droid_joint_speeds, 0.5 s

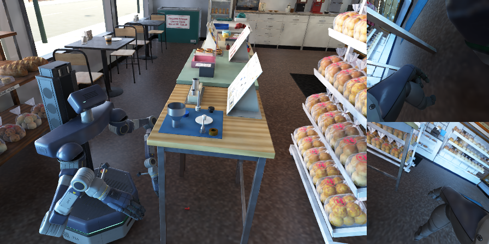R joints 66 77 -33 94 76 -97 12, 491 -359 639, 17 21 -96, 98 8 19, 96, tips 15 -12 123, 21 106 124, 4 106 125, -13 107 122, -28 104 102. L joints 70 68 -145 103 -12 -20 49, 363 195 160, 24 15 -96, -55 84 0, 23, tips 15 -20 124, 15 -73 125, 7 -44 75, -10 -40 66, -21 -39 59. Torso joints 26. Base. Camera 927 -982 1460, -28 83 -48, 94 34 2

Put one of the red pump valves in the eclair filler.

[0.00, 0.00, 0.00, 0.00, 0.00, 0.00, 0.00, 0.00, 0.000, 0.000, 0.000, 0.000, 0.000, 0.000, 0.000, 0.000, 0.000, 0.000, 0.000, 0.000, 0.000, 0.000, 0.000, 0.17, -0.64, 0.48, -0.97, -0.76, 0.67, -0.43, 0.75, 0.000, 0.000, 0.000, 0.000, 0.000, 0.000, 0.000, 0.000, 0.000, 0.000, 0.000, 0.000, 0.000, 0.000, 0.000, 0.000, 0.000, 0.000, 0.000]
